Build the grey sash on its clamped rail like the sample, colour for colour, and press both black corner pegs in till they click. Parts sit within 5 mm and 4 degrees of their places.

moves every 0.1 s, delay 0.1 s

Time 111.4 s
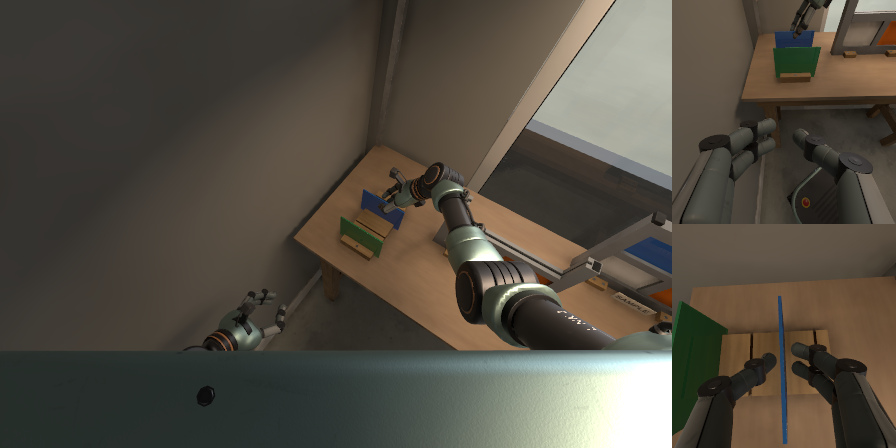C561 R539692376458585532560500580014t500484645i512515647m488515647e561614283 L465676296546562563577506437018t500518645i512483646m488483646e435607186 E500561

R499503499
R500500499i500501501
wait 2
Rt500505500i500495500m500495500
hold
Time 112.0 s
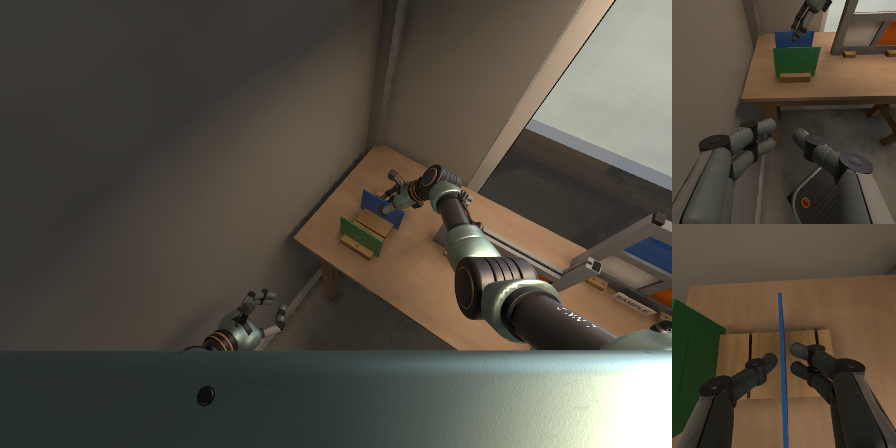C561 R538694376458585532560500580013t500484645i512515647m488514647e561613284 L465676296546562563577506437018t500518645i512483646m488483646e435607186 E500561

Rt500505500i500495500m500495500
Rt500505500i500495500m500495500
Rt500505500i500495500m500495500
Rt500501500i500497500m500497500
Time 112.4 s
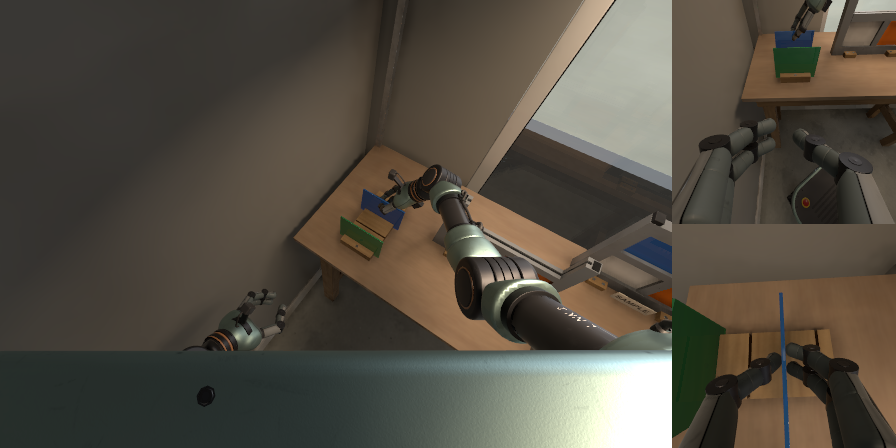C561 R538694376458585532560500580003t500490646i512509647m488509647e561613284 L465676296546562563577506437018t500518645i512483646m488483646e435607186 E500561

Rt500509495i500493496m500493496
Rt500519489i500486492m500486492
Rt500525484i500481489m500481489
hold
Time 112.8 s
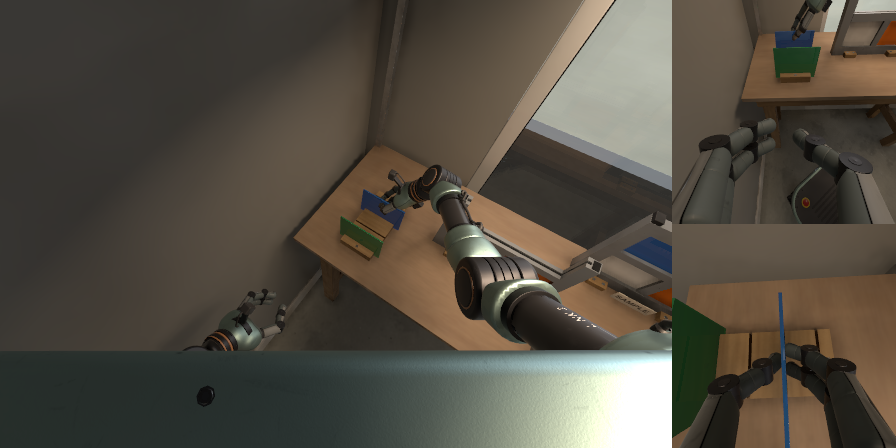C561 R538694376458585532560500580000t500492644i512507646m488507646e561613284 L465676296546562563577506437018t500518645i512483646m488483646e435607186 E500561

Rt500523486
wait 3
R500490499
R501482499
R506474495499498501500
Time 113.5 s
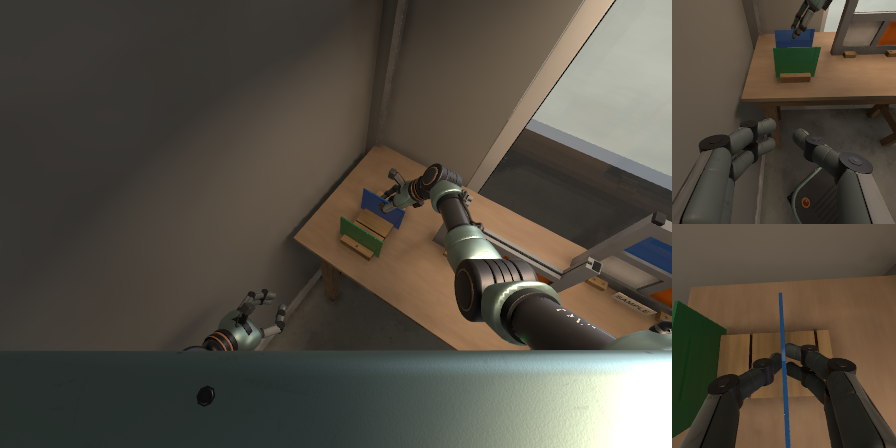C561 R538692376458585532560500580000t500492644i512507646m488507646e561613283 L465676296546562563577506437018t500518645i512483646m488483646e435607186 E500561

R512470489498495502500
R520465480497490502500
R525465471495486502500
R529463468495486502500
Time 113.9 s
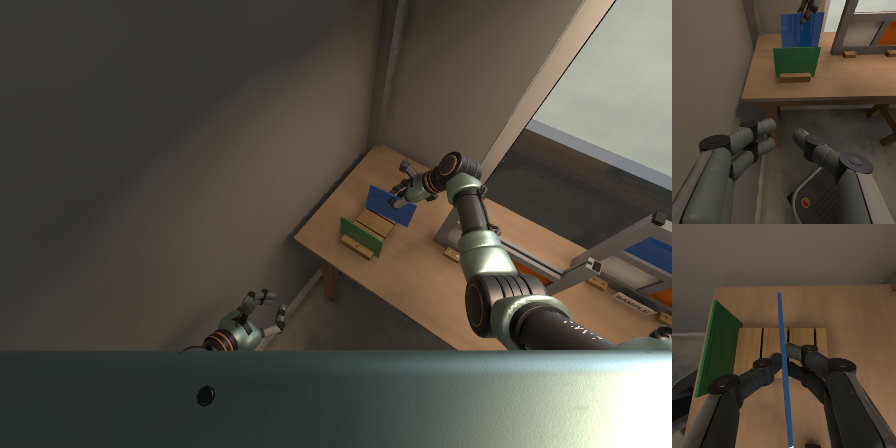C561 R544679371454585525552503585000t500492644i512507646m488507646e565616278 L465676296546562563577506437018t500518645i512483646m488483646e435607186 E500561

R531462470495487503500
R533461472495490503500
R534460475496493502500
R535460477496497501500
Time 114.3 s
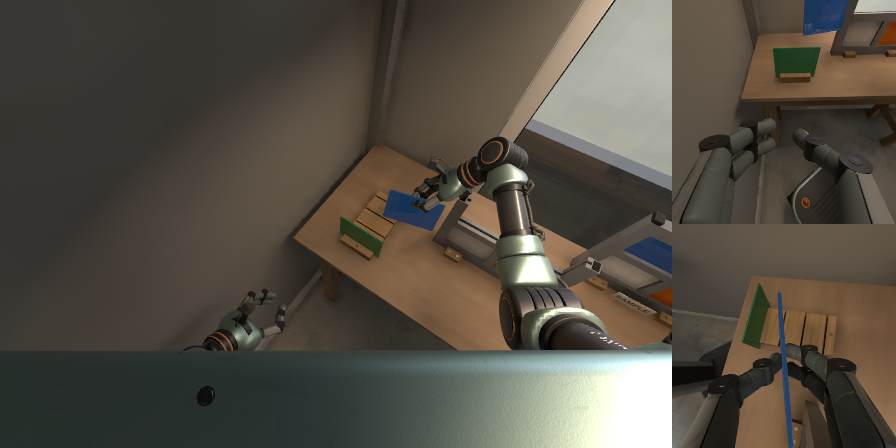C561 R558662357448585511537511592000t500492644i512507646m488507646e581617272 L465676296546562563577506437018t500518645i512483646m488483646e435607186 E500561

R536459480497500501500
R537459482498502501500
R539458484500505500500
R539460487501508499500
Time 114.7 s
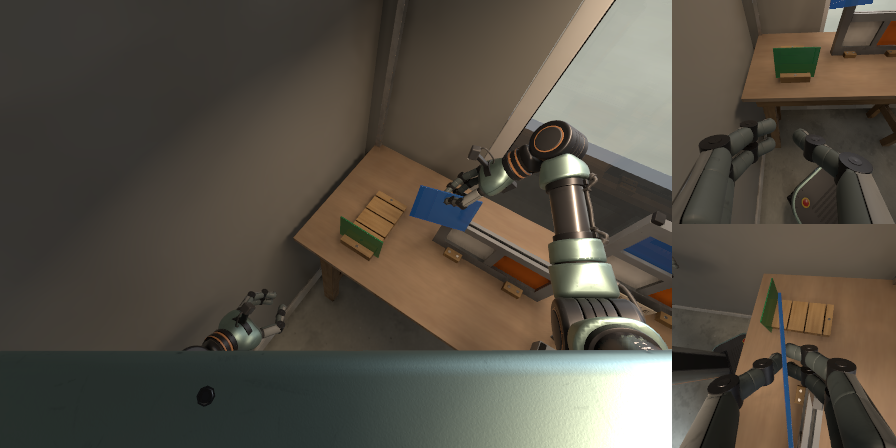C561 R573646350448585510540513591000t500492644i512507646m488507646e598612266 L465676296546562563577506437018t500518645i512483646m488483646e434607186 E500561

R540461488502510498500
R542464490505512496500
R541469492507513495500
R536479494509512496500
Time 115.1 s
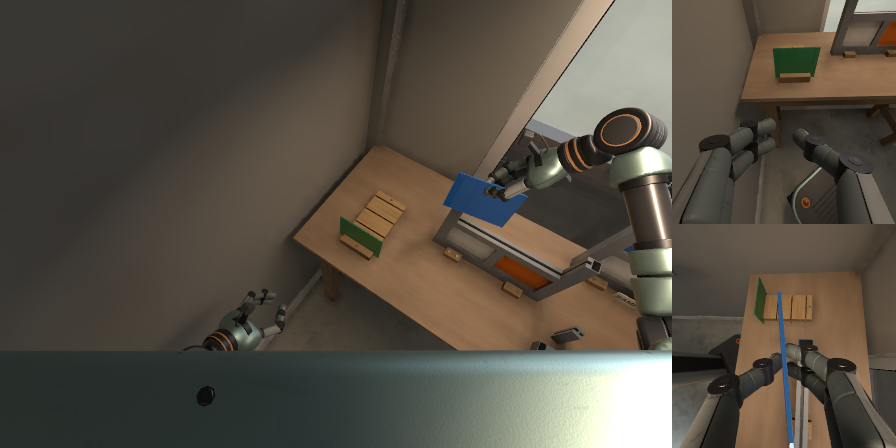C561 R588633346454586522553507585000t500492644i512507646m488507646e612603258 L465676296546562563577506437018t500518645i512483646m488483646e434607186 E500561

R528491495509509497500
R520501497507506497500
R514505498504503498500
R506504500
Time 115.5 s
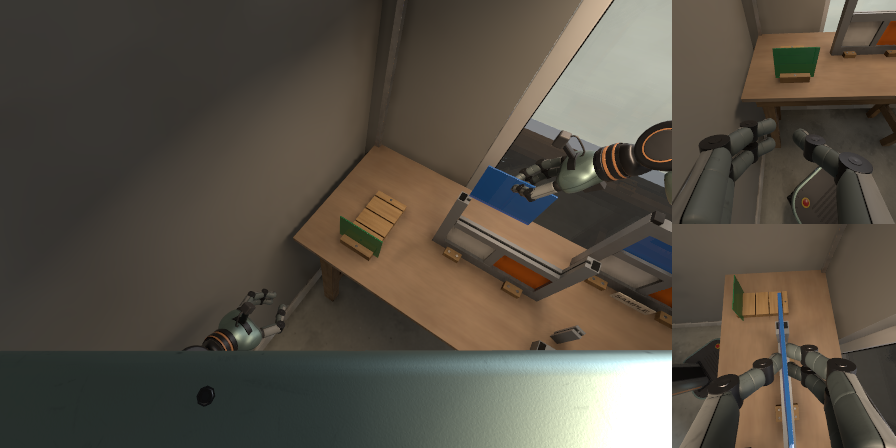C561 R600631345461585536562496578000t500492644i512507646m488507646e627588246 L464676296546562563577507437018t500518645i512483646m488483646e434607187 E500561

R502501500
hold
hold
hold
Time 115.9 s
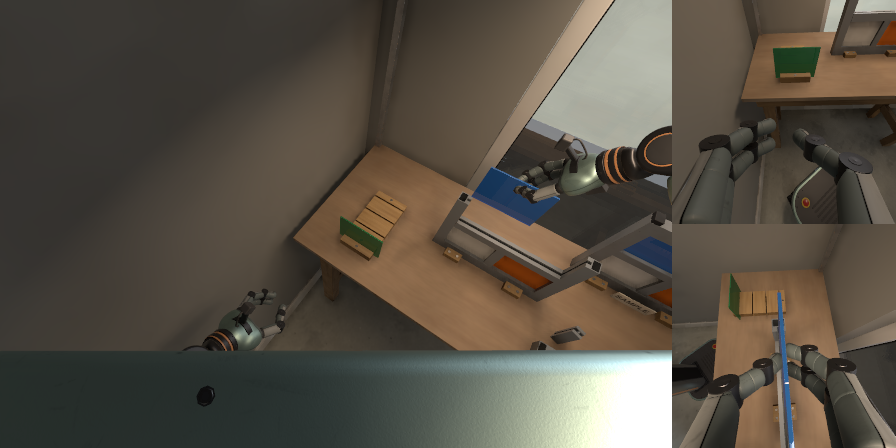C561 R601632345461585536562495578000t500492644i512507646m488507646e628587245 L465676296546562563577507437018t500518645i512483646m488483646e434607186 E500561

hold
hold
R497498499
hold
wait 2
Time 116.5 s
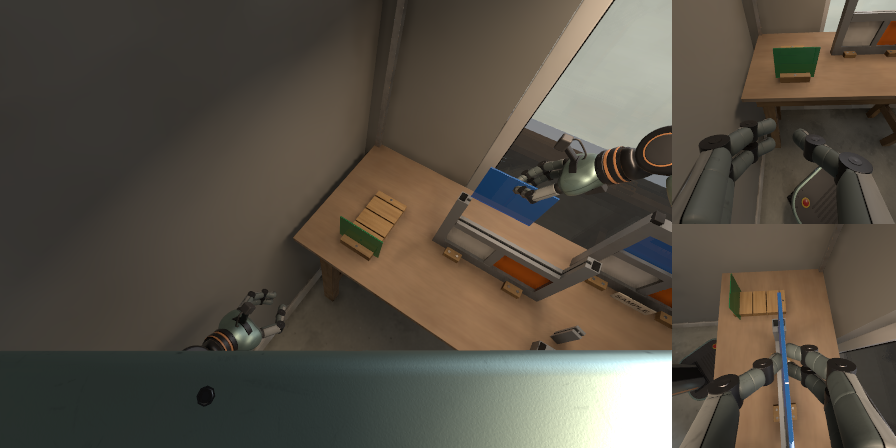C561 R601632345461585536562495578000t500492644i512507646m488507646e628587245 L465676296546562563577507437018t500518645i512483646m488483646e434607186 E500561

R498503498501501500500
R497507497501501499500
R497509497
R497508498
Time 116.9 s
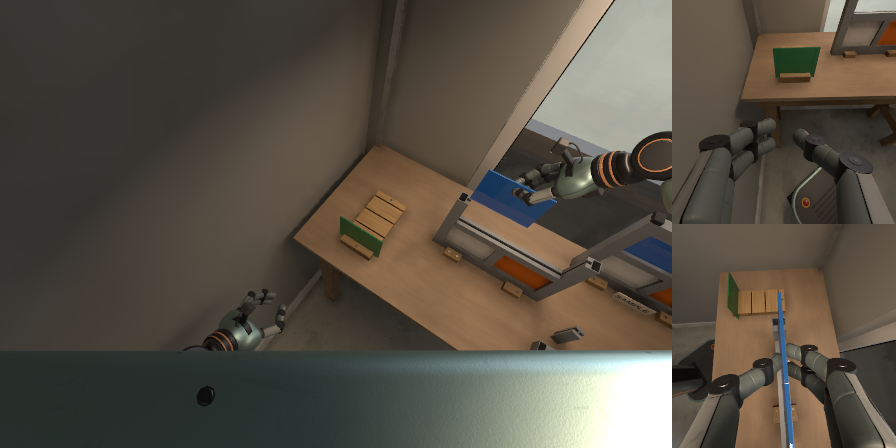C561 R600634345462585537563494577000t500492644i512507646m488507646e628587244 L465676296546562563577507437018t500518645i512483646m488483646e434607186 E500561

R498507499501500500500
R498506499
hold
hold
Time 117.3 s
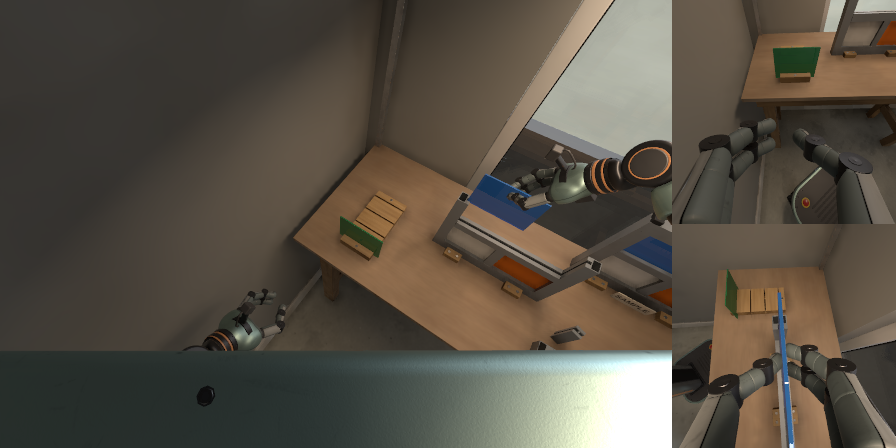C561 R600637345462584538563494577000t500492644i512507646m488507646e627589243 L465676296546562563577507437018t500518645i512483646m488483646e434607186 E500561

hold
R499510499
R499522499
R499532499
R499533500
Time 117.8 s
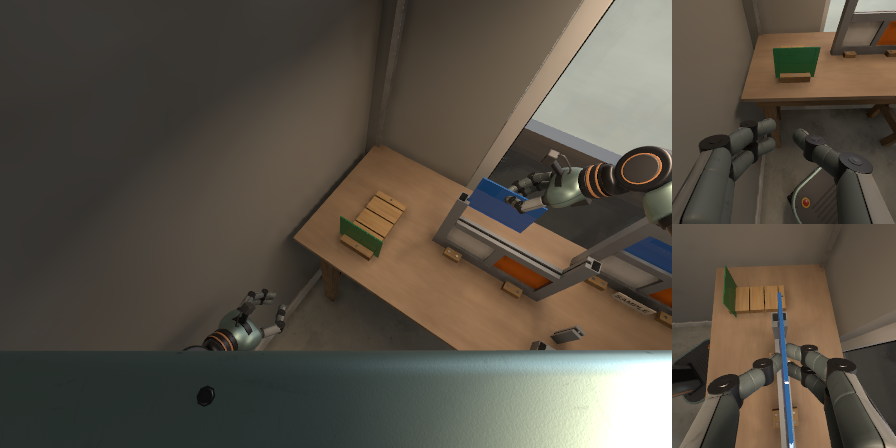C561 R600642345462584538563494577000t500492644i512507646m488507646e624593243 L465676296546562563577507437018t500518645i512483646m488483646e434607187 E500561

R498532499
R498527499
R498519500
R498513500
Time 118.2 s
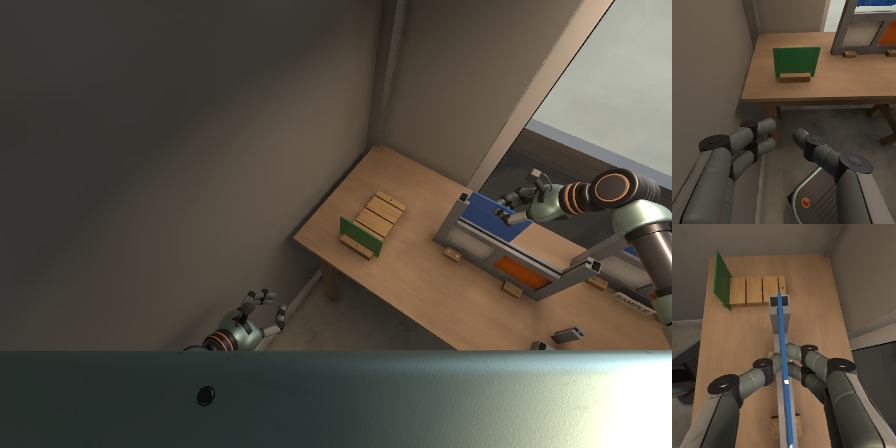C561 R600656345462584538563494577000t500492644i512507646m488507646e616603244 L465676296546562563577507437018t500518645i512483646m488483646e434607186 E500561

R498509500
R499508499
R499504499
hold
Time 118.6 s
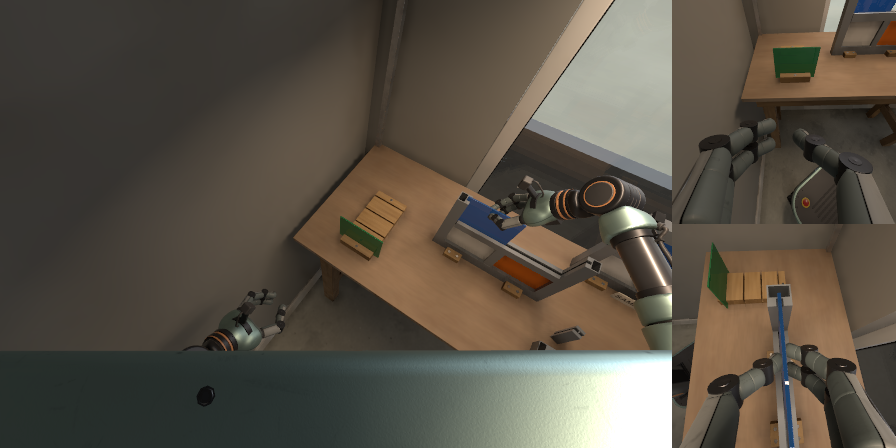C561 R599660345462584538563494577000t500492644i512507646m488507646e614605244 L465676296546562563577507437018t500518645i512483646m488483646e434607186 E500561

hold
Rt500512495i500490496m500490496
Rt500500499i500499500m500499500
Rt500498500i500501500m500501500
Rt500498500i500503500m500503500
Rt500497500i500504500m500504500
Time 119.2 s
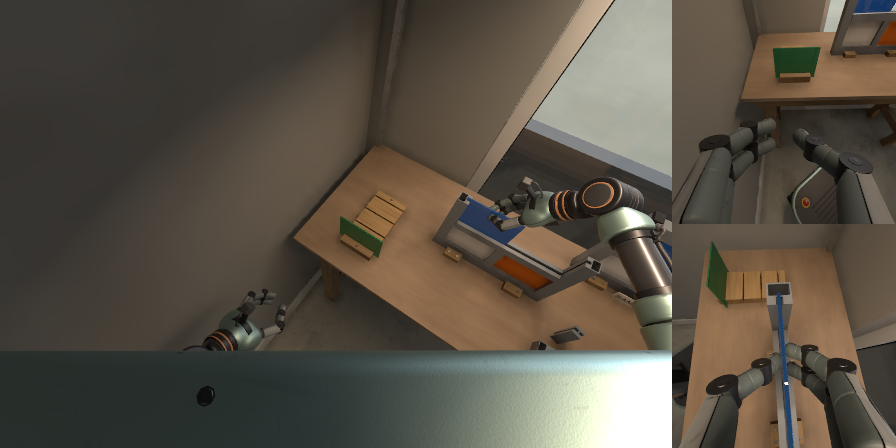C561 R600661345462584538563494577002t500490645i512509646m488509646e614605244 L465676296546562563577507437018t500518645i512483646m488483646e434607187 E500561

Rt500493500i500508500m500508500
Rt500493500
hold
Rt500497501
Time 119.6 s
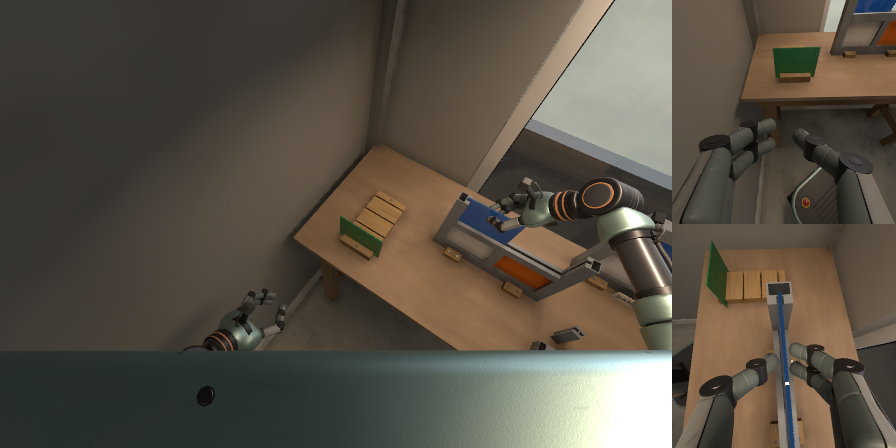C561 R600661345462585538563494577013t500484645i512515646m488515646e614605244 L465676296546562563577507437018t500518645i512483646m488483646e434607187 E500561

hold
Ri500501500m500501500
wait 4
R500499500
hold
hold
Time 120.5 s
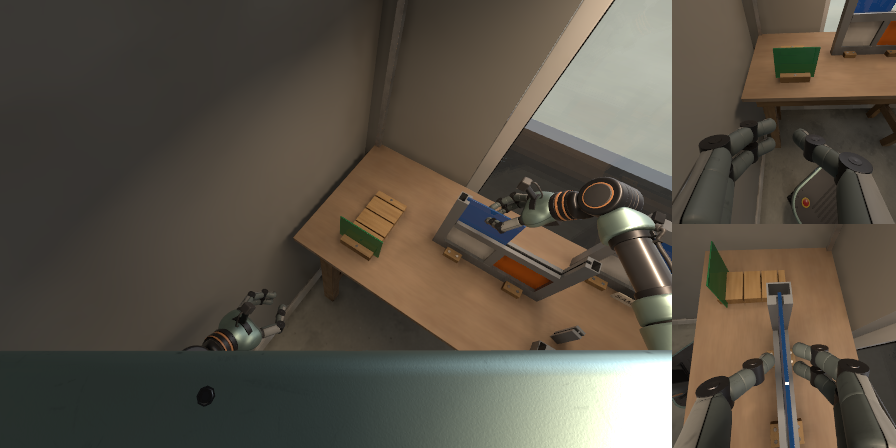C561 R600661345462584538563494577019t500481646i512517646m488517646e614605244 L465676296546562563577507437018t500518645i512483646m488483646e434607187 E500561

hold
R501489497
R502479494t500498500i500503500m500503500
R494471494499500499500
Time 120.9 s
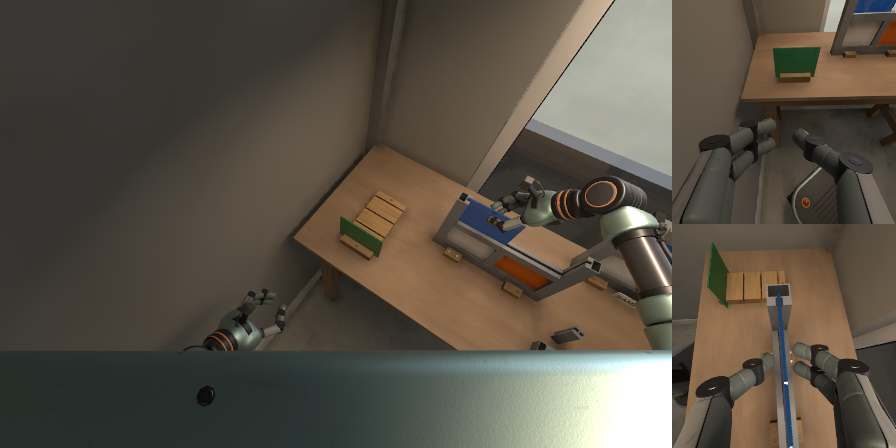C561 R600658345462585538563494577019t500481646i512518646m488518646e615604244 L465676296546562563577506437018t500518645i512483646m488483646e434607186 E500561

R480471495498500499500t500498500i500502500m500502500
R463479497499501498500
R451491498501501497500
R447506498502501497500
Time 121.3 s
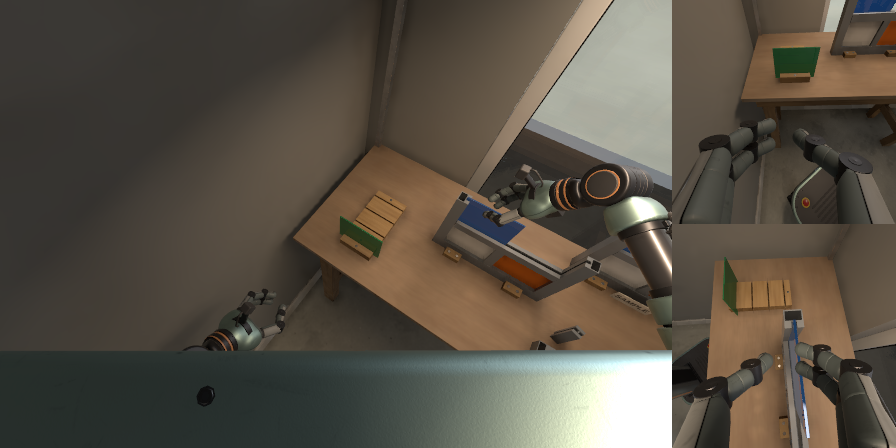C561 R590649344464586537564493577024t500479646i512520646m488520647e617601243 L464676296546562563577507437018t500518645i512483646m488483646e434607187 E500561

R448516498503501497500
R451525498
R453527499502500500500
R454528500501499501500
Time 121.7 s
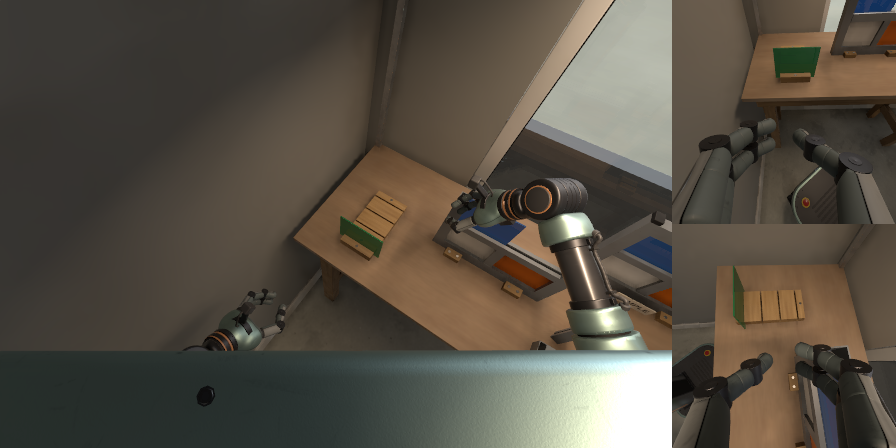C561 R570657343468586540564489576024t500479646i512520646m488520647e599617242 L465676296546562563577507437018t500518645i512483646m488483646e435607187 E500561

R453527500500499502500
R453525500499498504500
R451523501499497506500
R453521501499497507500
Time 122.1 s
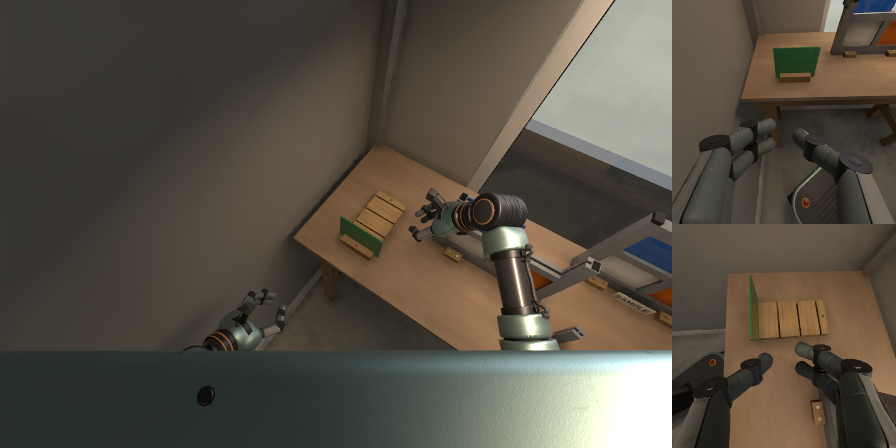C561 R551668344463584539563492577024t500479646i512520646m488520647e576626242 L465676296546562563577506437018t500518645i512483646m488483646e435607187 E500561

R454520502499498508500
R460519502500498508500
R468517502501498507500
R479514502502499506500
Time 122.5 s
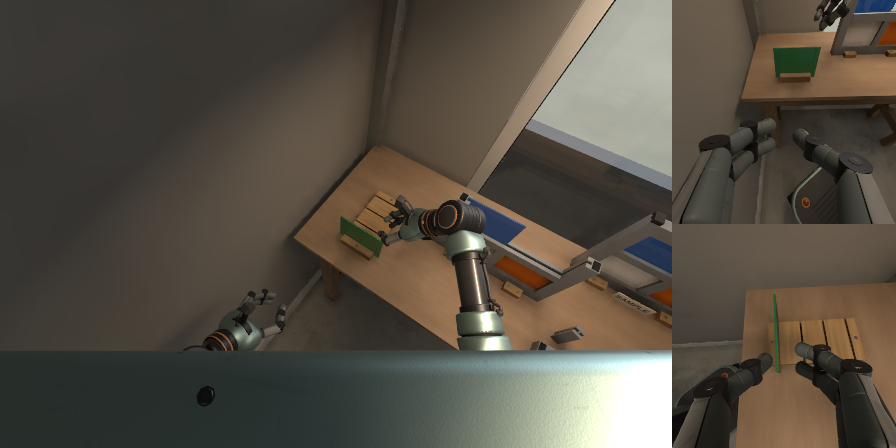C561 R533676345453580537561499579024t500479646i512520646m488520647e560627244 L465676296546562563577506437018t500518645i512483646m488483646e435607187 E500561

R486511502502499504500
R494507501502499502500
R498502500501500501500
hold
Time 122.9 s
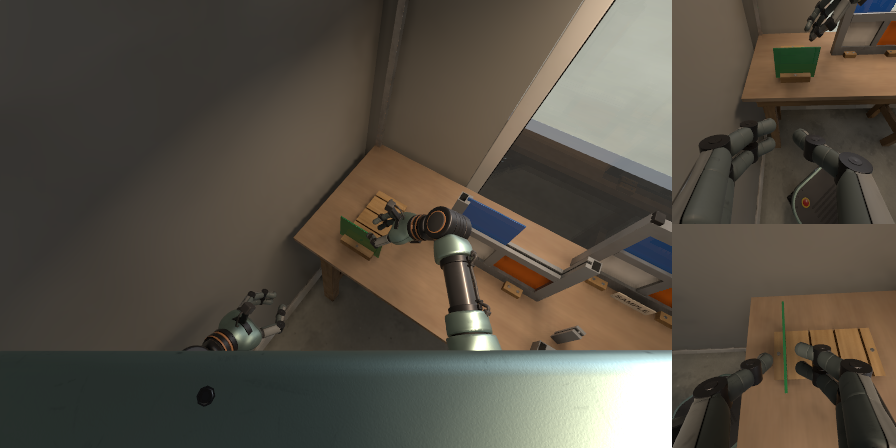C561 R528680346449577539560499580024t500479646i512520646m488520647e557627245 L465676296546562563577506437018t500518645i512483646m488483646e435607187 E500561

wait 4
R501499499
hold
hold
hold
